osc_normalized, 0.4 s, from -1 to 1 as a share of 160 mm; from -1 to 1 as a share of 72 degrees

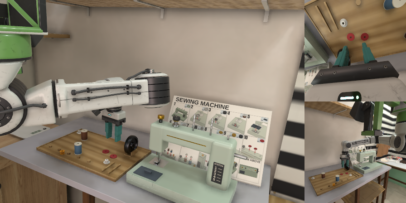R 815 146 95, 0 0 -100, -4 100 0, 42. Base. Camera 126 -556 540, 78 57 -27, 60 -79 6

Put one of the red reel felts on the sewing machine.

[-0.037, 0.214, -0.221, 0.000, 0.002, 0.046, 0.10, 0.000, 0.000, 0.000]
